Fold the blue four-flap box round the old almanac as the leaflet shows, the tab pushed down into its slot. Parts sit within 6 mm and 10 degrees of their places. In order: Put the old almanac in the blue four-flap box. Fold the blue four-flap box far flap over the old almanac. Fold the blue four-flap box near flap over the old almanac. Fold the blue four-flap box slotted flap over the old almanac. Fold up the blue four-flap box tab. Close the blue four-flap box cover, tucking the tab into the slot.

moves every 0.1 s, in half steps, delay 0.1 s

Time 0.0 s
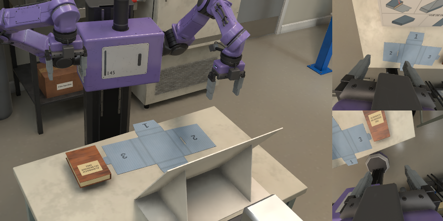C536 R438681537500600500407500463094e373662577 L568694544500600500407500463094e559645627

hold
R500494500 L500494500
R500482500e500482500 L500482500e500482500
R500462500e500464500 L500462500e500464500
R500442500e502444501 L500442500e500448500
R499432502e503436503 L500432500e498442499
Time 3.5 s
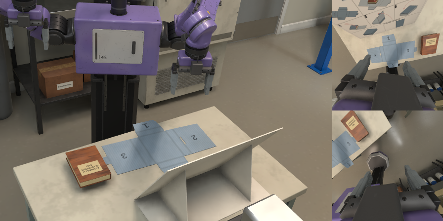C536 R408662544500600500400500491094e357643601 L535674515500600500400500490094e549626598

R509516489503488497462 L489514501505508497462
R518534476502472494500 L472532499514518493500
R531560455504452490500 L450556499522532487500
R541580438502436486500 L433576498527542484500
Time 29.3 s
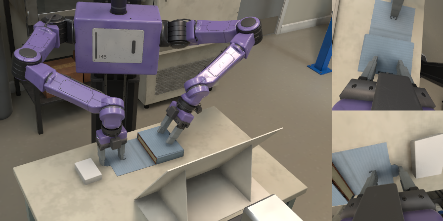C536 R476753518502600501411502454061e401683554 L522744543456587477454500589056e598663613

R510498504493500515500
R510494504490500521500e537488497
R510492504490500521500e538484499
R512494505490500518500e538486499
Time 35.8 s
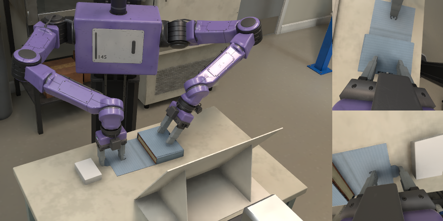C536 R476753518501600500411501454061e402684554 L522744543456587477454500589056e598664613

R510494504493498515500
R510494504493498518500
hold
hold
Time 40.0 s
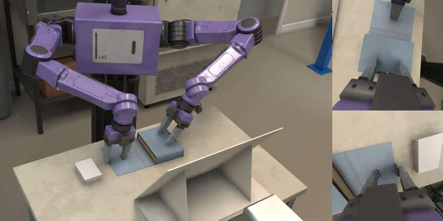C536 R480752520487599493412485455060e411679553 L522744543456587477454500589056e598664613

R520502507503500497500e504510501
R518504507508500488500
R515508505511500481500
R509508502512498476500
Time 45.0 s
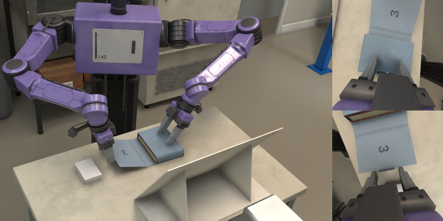C536 R473745516518598510547500412060e392695556 L523744543456587477454500589056e598664613

hold
hold
R518480507509500487500
R528458511514500475500
R541434520520500465500e489502504
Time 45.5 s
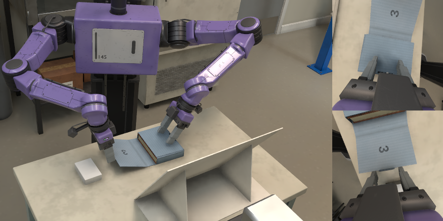C536 R473743517521597511547500412060e392695556 L523744543456587477454500589056e598664613

R550424525520500462500e497504500
R565422532516500469500e511498496
R575426539510500479500e526486491
R588436545504500493500e546476487
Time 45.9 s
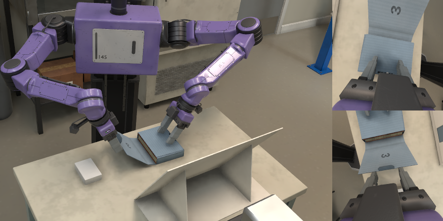C536 R481732521538590520547500412060e393695556 L523744543456587477454500589056e598664613

R597450550500500503500
R599466551495500512500
R600480552491500516500
R599492551489500519500e597462492
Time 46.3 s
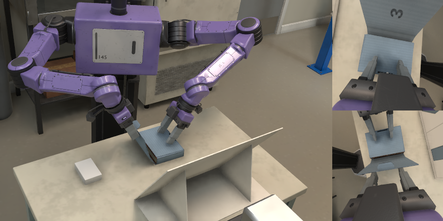C536 R496724528537591520547500412060e403689554 L523744543456587477454500589056e598664613

R599502551487500521500e606466497
R591516547489500522500e602478504
R582524542489500519500
R565532532491500516500 L498504499
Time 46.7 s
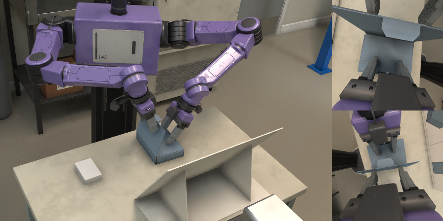C536 R511725536526595514547500412060e419685554 L523744543456587477454500589056e598664613

R548530523492500512500 L500496500
R531524513494500510500 L510484506
R519518509494500510500 L526476512500500500484
R515518507 L556480527
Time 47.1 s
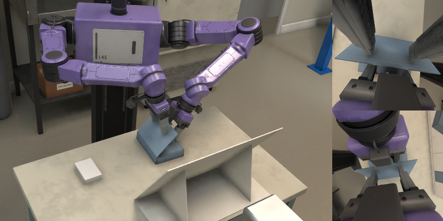C536 R518729540519598511547500412060e427683555 L523743543456587478454500589056e599664615

R516522512 L578494538500498500472
R519530511 L582512542
R522538514 L571522537
R521542510e519526506 L543526524
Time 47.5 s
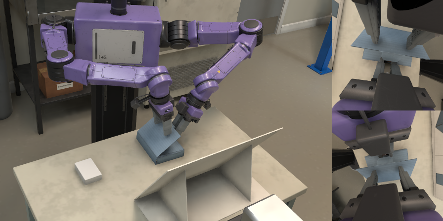C536 R521732542517598509547500412060e431684556 L534742548456587477453500588020e605676630

R516542509e516530506 L521524513
R510536506e512524505 L503518503e502506504
R507528504 L497510497
R503518503
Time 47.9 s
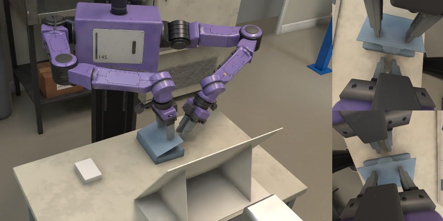C536 R524738543517598509547500412060e433688557 L538745551456587477453500588020e605680633

R502510501 L497502497
hold
hold
hold
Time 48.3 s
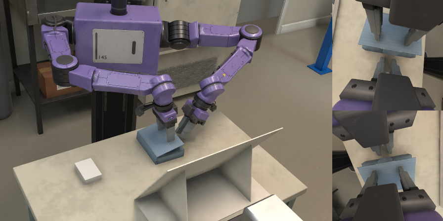C536 R524740543517598509547500412060e433688557 L537746550456587477453500588020e605679632

hold
hold
hold
R500500503
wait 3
R499502502 L489500498499500502500
R500504503 L478498494
R500506503 L476498495
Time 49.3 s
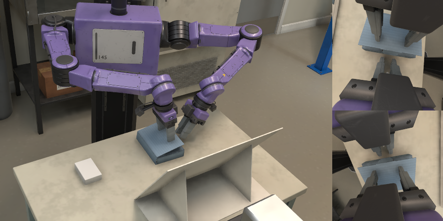C536 R524740543517598509547500412060e433688557 L537746550456587477453500588020e605678631

R500506503 L480498493499502502500
R502506501
R502506501 L494500498
R502506501 L494500498
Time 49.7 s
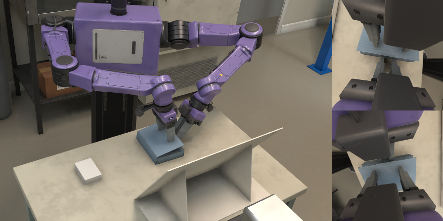C536 R524741544517598509547500412060e433689557 L534746549455586477454500589020e605675628

R500506500 L494500498
L497500497
L502500501
R500504500
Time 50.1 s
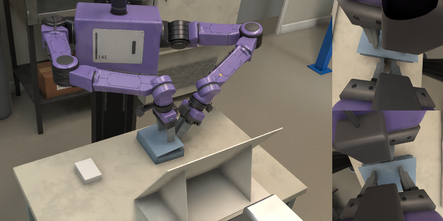C536 R524742544517598509547500412060e433689557 L533746549455586477454500589020e604674628

L503500503
hold
hold
hold
R500502500 L504500501500498500500
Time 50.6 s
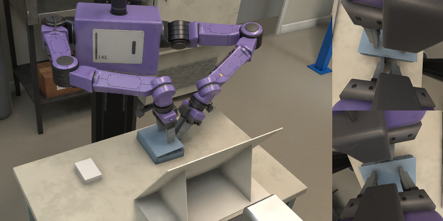C536 R524742544517598509547500412060e433689557 L534746549455586477454500589020e605675628

R498506499 L509498502501498498500
R497508500 L512496505
R496510499 L512496505
R496514499 L510496504
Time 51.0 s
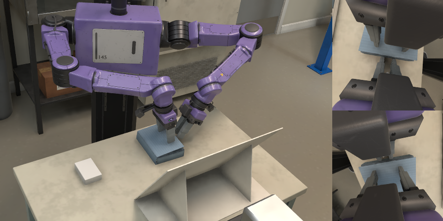C536 R524742544517598509547500412060e433689557 L535745550456587477453500588020e605677630

R497518500 L509496505
R498522499 L509494505
R500500500 L497502497
hold
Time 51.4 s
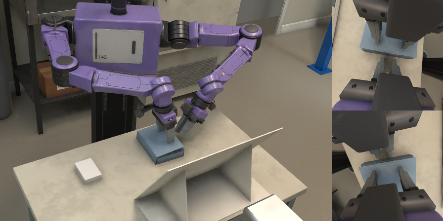C536 R524742544517598509547500412060e433689557 L536744551456587477453500588020e605679632

hold
hold
hold
hold
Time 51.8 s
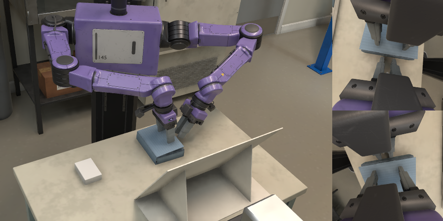C536 R524742544517598509547500412060e433688557 L535745550456587477453500588020e605677630

hold
R500498500 L498492499
L497484497
L491484495499500502500
R500498500 L485490493
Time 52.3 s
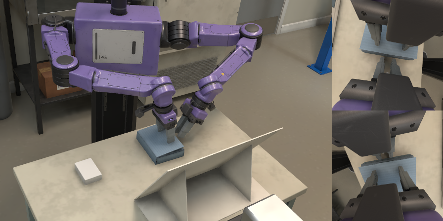C536 R524742544517598509547500412060e433688557 L535744550456587477453500588020e605676630

R500498500 L482498493
L484500491
hold
L497500497
